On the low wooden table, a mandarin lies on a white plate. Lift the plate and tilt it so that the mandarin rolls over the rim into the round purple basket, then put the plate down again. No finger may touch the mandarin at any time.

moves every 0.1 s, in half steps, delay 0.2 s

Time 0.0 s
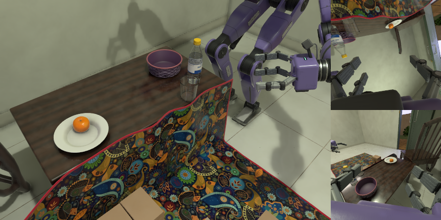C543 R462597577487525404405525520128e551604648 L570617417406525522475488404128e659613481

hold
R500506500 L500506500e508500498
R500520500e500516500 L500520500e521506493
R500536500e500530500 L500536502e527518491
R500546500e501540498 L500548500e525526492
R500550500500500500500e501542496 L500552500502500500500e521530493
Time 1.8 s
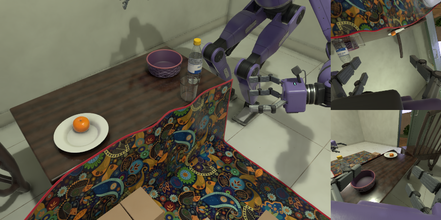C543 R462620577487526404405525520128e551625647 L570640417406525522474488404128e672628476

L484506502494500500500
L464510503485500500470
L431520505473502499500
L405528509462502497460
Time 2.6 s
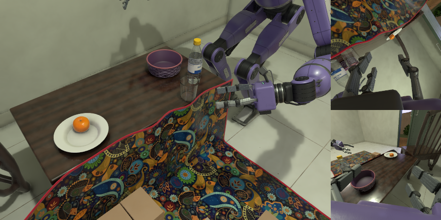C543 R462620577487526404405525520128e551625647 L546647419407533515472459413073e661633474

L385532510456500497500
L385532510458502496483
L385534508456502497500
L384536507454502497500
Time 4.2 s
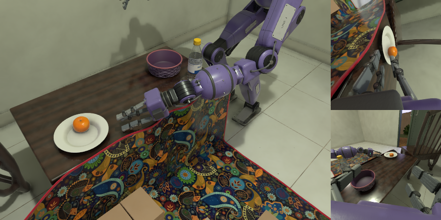C543 R462620577487526404405525520128e551625647 L461673423409537480464407492024e593636470

L500500498
hold
L498502499
L483508498
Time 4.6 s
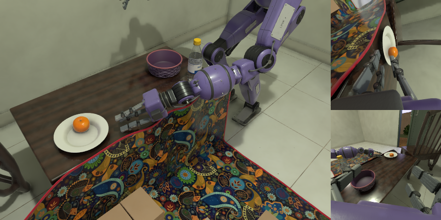C543 R462620577487526404405525520128e551625647 L460673423410537479464407492024e592636470

L467514494
L459518492
L456518490502502500500
L461514491
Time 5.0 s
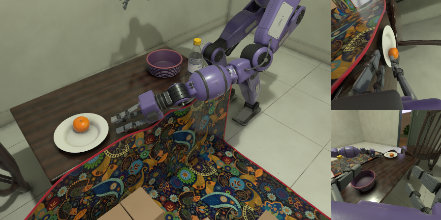C543 R462620577487526404405525520128e551625647 L455675422409537479464407492024e588633468

L470510487500500498500
L477508491e458478506
L482504494e466486511
L489504499e480492509
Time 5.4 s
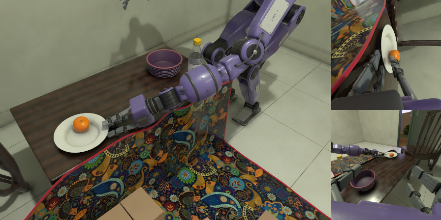C543 R462620577487526404405525520128e551625647 L447678420409537480464407492024e574623464

Le492496502
L500500500500498500500
L500502500500498500476
hold
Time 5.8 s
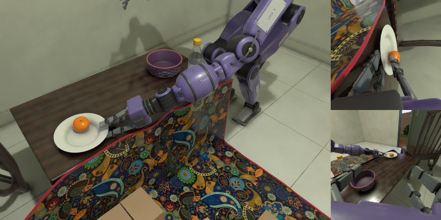C543 R462620577487526404405525520128e551625647 L445678420410538480463407492024e572622465

hold
hold
hold
hold
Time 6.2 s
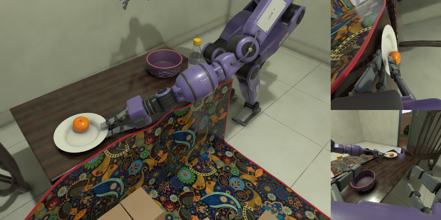C543 R462620577487526404405525520128e551625647 L445679420410538480463407491004e571622465

hold
hold
L500488502500502506500
L498474500497502513500
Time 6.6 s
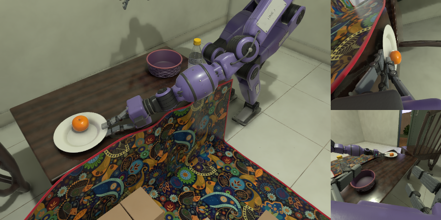C543 R462620577487526404405525520128e551625647 L445678420410537479464407492002e572622466

L496458501495500522500
L500452500495498528500
L503454497494498524500
L503464497
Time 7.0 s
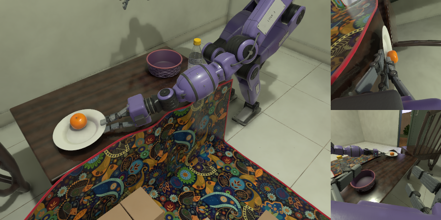C543 R462620577487526404405525520128e551625647 L445673420406527480474404494002e572625469

L500480502499500504500
L500488502
hold
L502492501500500506500
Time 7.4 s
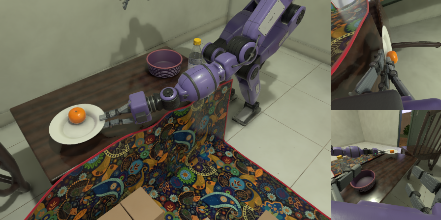C543 R462620577487526404405525520128e551625647 L445668419404520479480402496002e573628473

hold
hold
L503484503499504502500
L508470506499510504500
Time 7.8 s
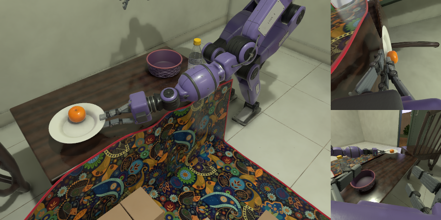C543 R462620577487526404405525520128e551625647 L445667420404519479482402496002e573628473

L516458515499520504500
L525454525501528504500e554500445
L533456533500532502500e555496447
L538462538499536502500e545498466
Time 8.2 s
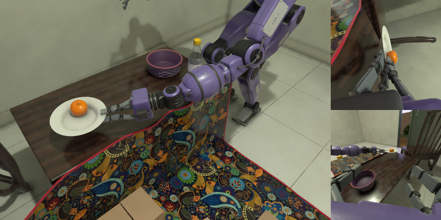C543 R462620577487526404405525520128e551625647 L448660423402518492482402498002e582628464

L541468539499536504500e533500477
L540474537501534504500e528500481
L541478539501534504500e523498484
L544480543501534504500e517496487
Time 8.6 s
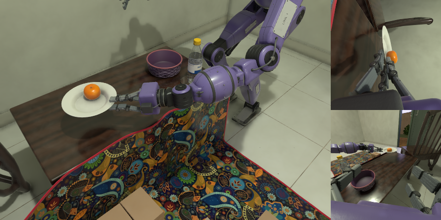C543 R462620577487526404405525520128e551625647 L457653431404519519481402504002e591627457

L546484542501534504500e514496488
L546486542500534506500
L546490542500534506500
L546490544499534504500
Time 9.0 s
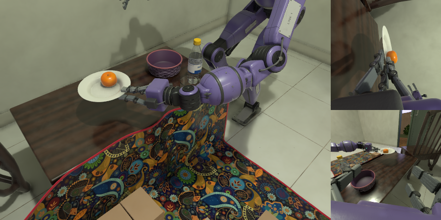C543 R462620577487526404405525520128e551625647 L466651439411519541483402509002e594626454

L548492544497534505500
L548496544497534505500
L549498546499534504500
L551500547499534504500
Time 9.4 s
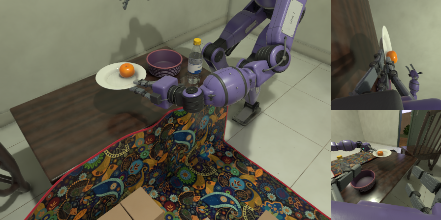C543 R462620577487526404405525520128e551625647 L478650451427520565488402517002e596624451

L553504546499534504500
L553506546499534504500
L551510547499532502500
L548510544499528502500
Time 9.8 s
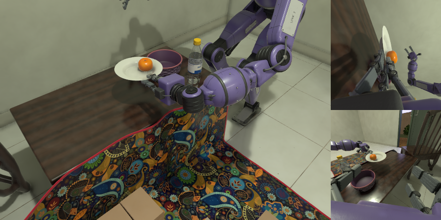C543 R462620577487526404405525520128e551625647 L488651460444522580493403522002e596623450

L537510532500520502500e501498498
L521506519502512501500e500498498
L511502510
hold
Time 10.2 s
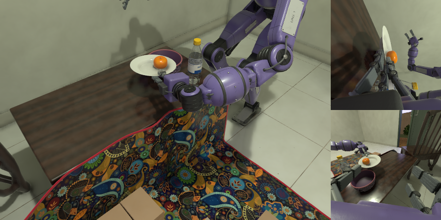C543 R462620577487526404405525520128e551625647 L497654468460524588498403525002e596623449

L500498500504500501500
L500498498
L500498500506500500500
hold
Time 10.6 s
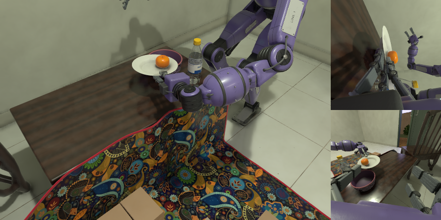C543 R462620577487526404405525520128e551625647 L498654469461523589498403525002e596623449

hold
L500490502494500501500
L501482504487500505500
L503476505480500509500
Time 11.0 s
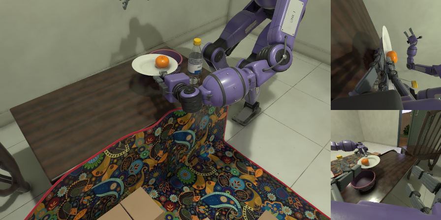C543 R462620577487526404405525520128e551625647 L498654469461523589498403524002e596623450

L504474509474500511500
L505470513472502511500
L507470519472502511500
L507470521472500511500
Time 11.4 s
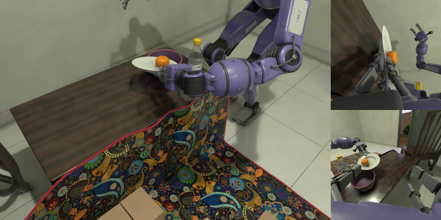C543 R462620577487526404405525520128e551625647 L498648471459541581504412547002e605621445

L508468523472500511500
L508466525472502511500
L509466529470502512500
L510466532470502512500
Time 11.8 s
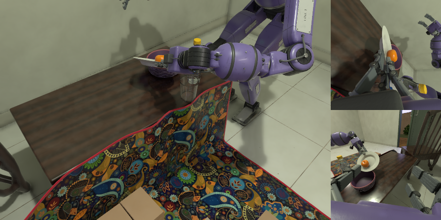C543 R462620577487526404405525520128e551625647 L500643475455555570509425565002e610619442

L513466536472502513500
L514466538472502513500
L514468538472500511500e498480484
L513470542472502511500e488482486
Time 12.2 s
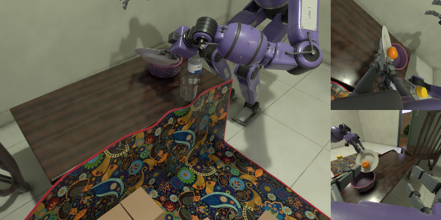C543 R462620577487526404405525520128e551625647 L502636483450568555515445582002e614615439

L513472544472502511500e484490496
L514474546472502511500
L513478544472502511500
L513486536478502510500
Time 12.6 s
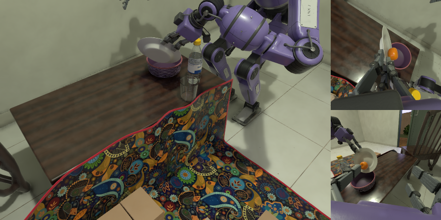C543 R462620577487526404405525520128e551625648 L505629493444576534519472594002e610612436

L509488527485502508500
L505494513493502504500
L501496504
L500500500500500502500
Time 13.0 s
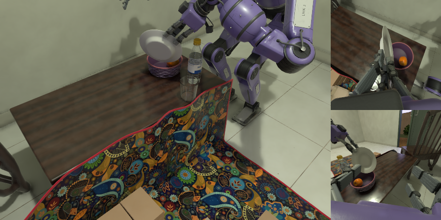C543 R462620577487526404405525520128e551625647 L507627499441577524521486597001e606613437

hold
hold
L500498500498500500500
hold
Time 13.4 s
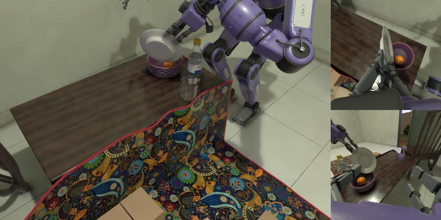C543 R462620577487526404405525520128e551625648 L507627499440577524521486597001e606613437

hold
L500496498502500501500
L496498484508498500500
L488500468516498496500
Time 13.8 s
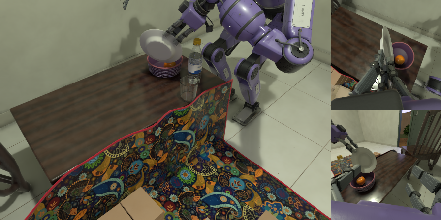C543 R462620577487526404405525520128e551625648 L507627499441577523521487597001e605613437

L474504445528500495500
L460508423538496497500
L451510413542492502500
L448512416541488506500
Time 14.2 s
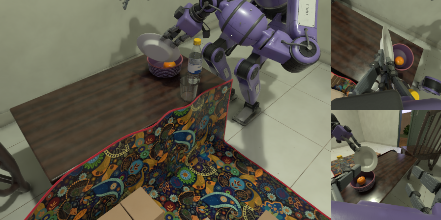C543 R462620577487526404405525520128e551625648 L502628488444573538519466592001e611611435

L446516423537482509500
L445518427536478512500
L447520431536478514500
L448520435536476514500
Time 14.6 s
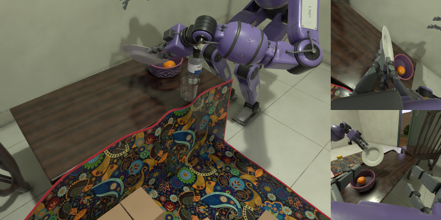C543 R462620577487526404405525520128e551625648 L491631472436558551513443581001e612614437

L448520441534472512500
L449520445532470511500
L452522448531470509500
L454522450531470509500
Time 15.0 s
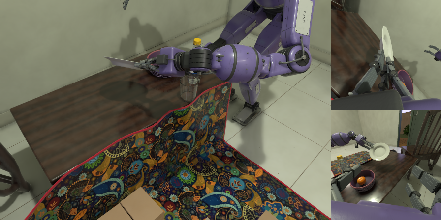C543 R462620577487526404405525520128e551625648 L478636456420536549504422563001e608624447

L455524454531470509500
L456524455531468507500
L458524457530466505500
L459524459530466503500
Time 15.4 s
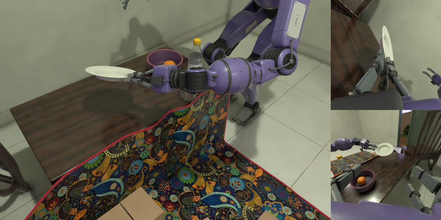C543 R462620577487526404405525520128e551625648 L468642444409521535495410542001e602630455

L460526463529468501500
L460524465529468499500
L465526468528468497500
L466530470528468497500
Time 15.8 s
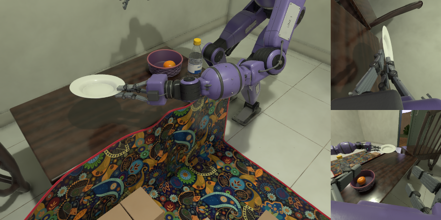C543 R462620577487526404405525520128e551625648 L460648435403516516488403522001e597632461

L461536467522466499500
L458542463512464499500
L462552464504468501500
L466558470502478501500
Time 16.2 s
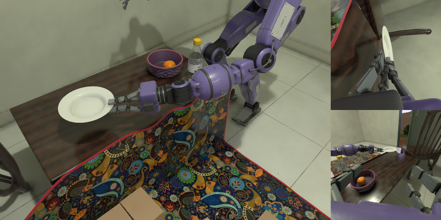C543 R462620577487526404405525520128e551625648 L451659425402518489482402498002e587632468

L474558486502488493500
L481548497502498485500
L489534499503502481500
L496526499503500481500
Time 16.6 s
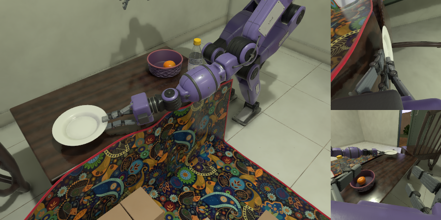C543 R462620576487526404405525520128e551625647 L446672420405523478478403494002e574629474

L500520500503500487500
L502516501502502491500
R500500500 L500510500
hold
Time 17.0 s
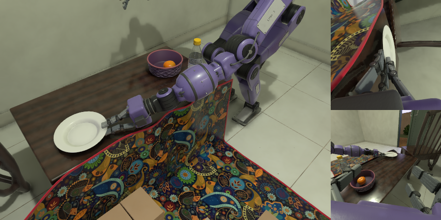C543 R462620577487526404405525520128e551625648 L446678420409536480465407492001e571624468

hold
hold
L500500500500500498518
hold
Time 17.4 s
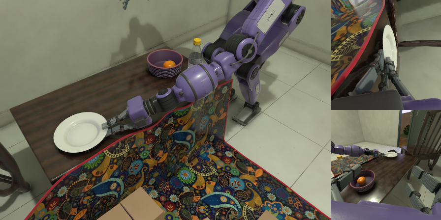C543 R462620577487526404405525520128e551625648 L445678420409536480465407492001e571624469

hold
hold
hold
hold
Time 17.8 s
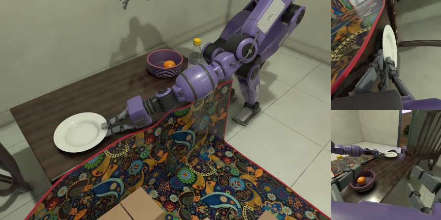C543 R462620577487526404405525520128e551625648 L446678420409537480464407492011e571624468

L504498501
L515496502
L529494507
L538490513502500500500
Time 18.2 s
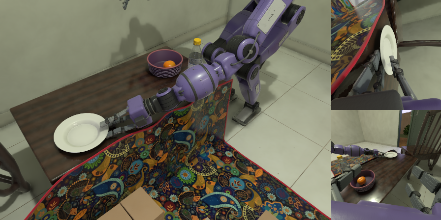C543 R462620577487526404405525520128e551625648 L447678420409537480464407492024e574625467

L545480515
L557470514
L562460515501502496522
L557450513503502487500
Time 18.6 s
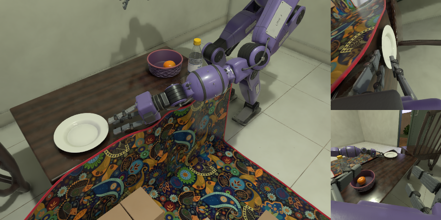C543 R462620577487526404405525520128e551625648 L455674422410538480463407491024e584631468

L548440509505500478540
L537438507506500474540e509500494
L526442506506500474540e495488481
L517452504504500483532e491488482
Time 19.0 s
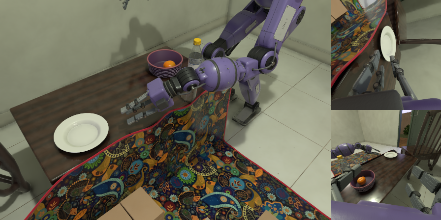C543 R462620577487525404405525520128e551625648 L469661425416551481450414489038e596639472

L509466502502500491500
L502484501
hold
hold
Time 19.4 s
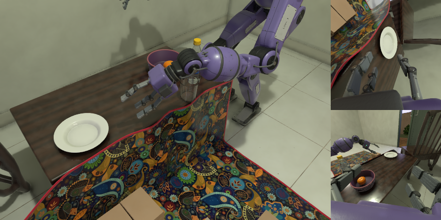C543 R462620577487526404405525520128e551625648 L472653425421559482443419487070e595637470

hold
hold
hold
hold
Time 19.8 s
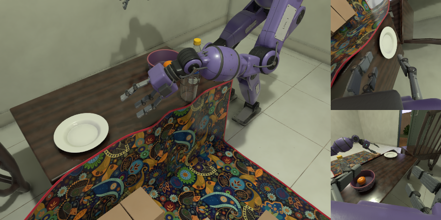C543 R462620577487526404405525520128e551625648 L471653425421559482443419487070e595637470

hold
hold
hold
hold
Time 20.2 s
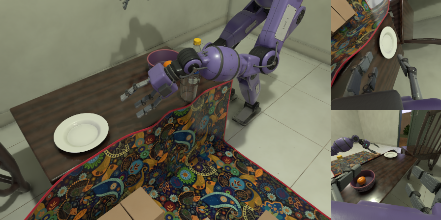C543 R462620577487526404405525520128e551625648 L471653425421559482443419487070e595637470

done
